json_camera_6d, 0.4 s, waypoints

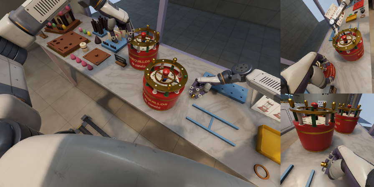R 299 6 611, -35 80 49, -75 -56 36, 7, tips 15 31 124, 15 61 125, 6 44 68, -10 41 60, -21 40 55. L -80 -240 487, 0 55 84, -98 15 -9, 37, tips 15 -21 124, 24 -73 126, 6 -73 125, -10 -40 66, -21 -39 59. Camera 550, 0 -54 -84
{"right": {"position": [0.299, 0.006, 0.611], "rotation": [-0.559, 0.242, -0.793, -0.750, -0.555, 0.359], "gripper": 0.007, "thumb": [0.015, 0.031, 0.124], "index": [0.015, 0.061, 0.125], "middle": [0.006, 0.044, 0.068], "ring": [-0.010, 0.041, 0.060], "little": [-0.021, 0.040, 0.055]}, "left": {"position": [-0.080, -0.240, 0.487], "rotation": [0.174, 0.825, -0.538, -0.985, 0.147, -0.093], "gripper": 0.037, "thumb": [0.015, -0.021, 0.124], "index": [0.024, -0.073, 0.126], "middle": [0.006, -0.073, 0.125], "ring": [-0.010, -0.040, 0.066], "little": [-0.021, -0.039, 0.059]}}

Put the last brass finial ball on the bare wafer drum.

{"right": {"position": [0.282, -0.053, 0.517], "rotation": [-0.480, 0.515, -0.710, -0.859, -0.442, 0.260], "gripper": 0.000, "thumb": [0.016, 0.037, 0.122], "index": [0.017, 0.055, 0.123], "middle": [0.006, 0.044, 0.067], "ring": [-0.010, 0.041, 0.060], "little": [-0.021, 0.040, 0.053]}, "left": {"position": [-0.080, -0.239, 0.487], "rotation": [0.174, 0.825, -0.538, -0.985, 0.147, -0.093], "gripper": 0.037, "thumb": [0.015, -0.021, 0.124], "index": [0.024, -0.072, 0.126], "middle": [0.006, -0.073, 0.125], "ring": [-0.010, -0.040, 0.066], "little": [-0.021, -0.039, 0.059]}}
